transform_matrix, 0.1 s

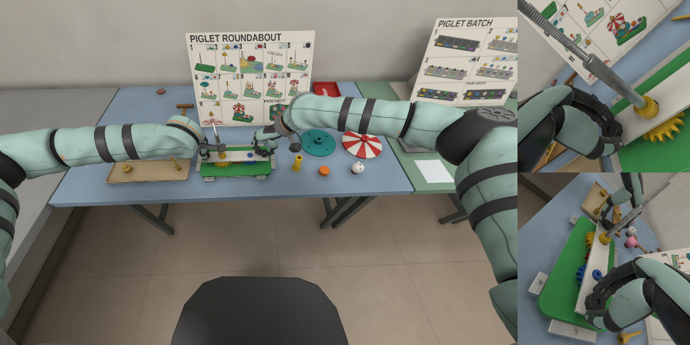R 550 -10 55, 0 -2 -100, 30 95 -2, 23, tips 13 21 104, 21 56 106, 5 56 106. L 539 180 55, 0 0 -100, -97 -23 0, 23, tips 13 -21 104, 20 -57 106, 5 -57 105. Base. Head 1 46. Camera 171 1 518, 54 1 -84, 2 -100 0
right matrix: -0.953 0.304 -0.002 0.550 0.304 0.953 -0.015 -0.010 -0.002 -0.015 -1.000 0.055; gripper: 0.023; thumb: 0.013 0.021 0.104; index: 0.021 0.056 0.106; middle: 0.005 0.056 0.106
left matrix: 0.232 -0.973 -0.003 0.539 -0.973 -0.232 0.002 0.180 -0.003 0.002 -1.000 0.055; gripper: 0.023; thumb: 0.013 -0.021 0.104; index: 0.020 -0.057 0.106; middle: 0.005 -0.057 0.105
base: 0.000 0.000 0.000
head: 0.017 0.803

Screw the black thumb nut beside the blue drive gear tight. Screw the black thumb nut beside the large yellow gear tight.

right matrix: -0.764 0.645 -0.007 0.548 0.645 0.764 -0.005 -0.009 0.002 -0.009 -1.000 0.056; gripper: 0.005; thumb: 0.014 0.034 0.100; index: 0.019 0.048 0.103; middle: 0.005 0.049 0.103
left matrix: -0.167 -0.986 -0.004 0.538 -0.986 0.167 -0.006 0.181 0.007 0.003 -1.000 0.056; gripper: 0.006; thumb: 0.014 -0.034 0.101; index: 0.019 -0.050 0.104; middle: 0.005 -0.051 0.103
